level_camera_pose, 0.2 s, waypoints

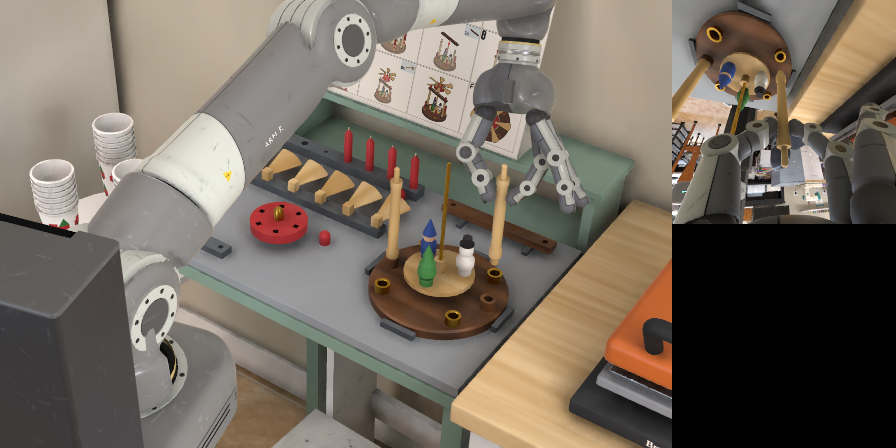R 248 883 1293, -8 88 -47, 94 -8 -32, 11, tips 0 -20 176, 30 106 172, 0 15 178, -30 95 177. Camera 1095, 1 59 81, 100 -2 0
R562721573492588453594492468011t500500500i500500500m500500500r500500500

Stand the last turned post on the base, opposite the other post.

R562722568485587453590492456000t500509497i500502499m500486495
